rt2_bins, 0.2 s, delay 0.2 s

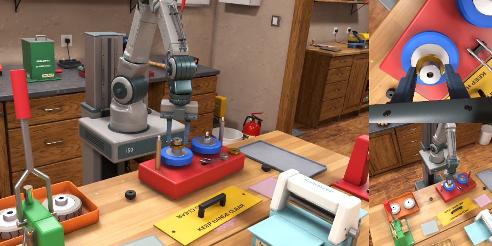R 441 -60 144, 0 0 -100, 63 78 0, 41. Base. Camera 1319 -788 599, -72 61 -33, 63 77 7

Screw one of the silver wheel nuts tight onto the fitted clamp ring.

0 128 128 128 128 128 130 160 128 128 128
